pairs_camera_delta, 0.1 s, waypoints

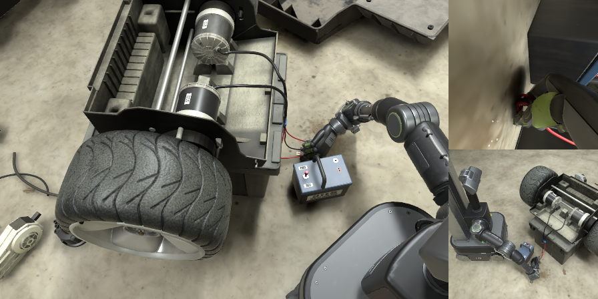R 279 8 1225, -69 17 70, -27 84 -47, 6, tips 14 40 114, 18 75 113, 6 50 70, -12 46 64, -26 44 58. Camera 1119, -10 -47 -88

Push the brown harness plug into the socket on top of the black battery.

position x=-1 y=+1 z=-1 rotation rx=+0.4 ry=+0.2 rz=-0.3 grip=-6 thumb thumb_x=+2 thumb_y=+10 thumb_z=-3 index index_x=+0 index_y=+1 index_z=+0 middle middle_x=+0 middle_y=+1 middle_z=+0 ring ring_x=+0 ring_y=+0 ring_z=-1 little little_x=+0 little_y=+0 little_z=-1
